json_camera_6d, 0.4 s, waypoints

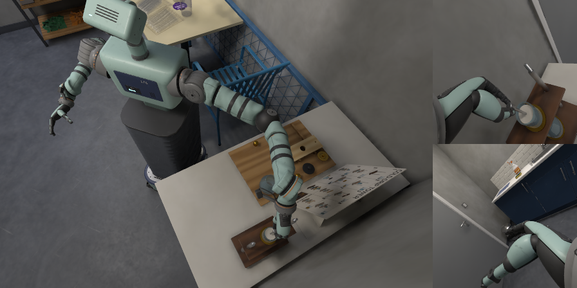R -705 -75 1063, 48 82 -31, -86 51 1, 81, tips 13 -10 103, 18 89 104, 3 90 105. L 200 294 790, -4 50 86, -12 -86 50, 2, tips 13 -29 104, 13 -50 106, 5 -38 53. Base. Camera 1115, 3 -48 -88
{"right": {"position": [-0.705, -0.075, 1.063], "rotation": [-0.167, -0.263, -0.950, -0.860, 0.510, 0.010], "gripper": 0.081, "thumb": [0.013, -0.010, 0.103], "index": [0.018, 0.089, 0.104], "middle": [0.003, 0.090, 0.105]}, "left": {"position": [0.200, 0.294, 0.790], "rotation": [-0.992, 0.082, -0.094, -0.118, -0.860, 0.496], "gripper": 0.002, "thumb": [0.013, -0.029, 0.104], "index": [0.013, -0.050, 0.106], "middle": [0.005, -0.038, 0.053]}, "base": [0.000, 0.000, 0.000]}

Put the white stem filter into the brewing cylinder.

{"right": {"position": [-0.705, -0.075, 1.063], "rotation": [-0.168, -0.264, -0.950, -0.860, 0.510, 0.011], "gripper": 0.081, "thumb": [0.013, -0.010, 0.103], "index": [0.018, 0.089, 0.104], "middle": [0.003, 0.090, 0.105]}, "left": {"position": [0.199, 0.312, 0.823], "rotation": [-0.992, 0.081, -0.094, -0.118, -0.861, 0.496], "gripper": 0.000, "thumb": [0.014, -0.044, 0.100], "index": [0.015, -0.036, 0.100], "middle": [0.005, -0.038, 0.053]}, "base": [0.000, 0.000, 0.000]}
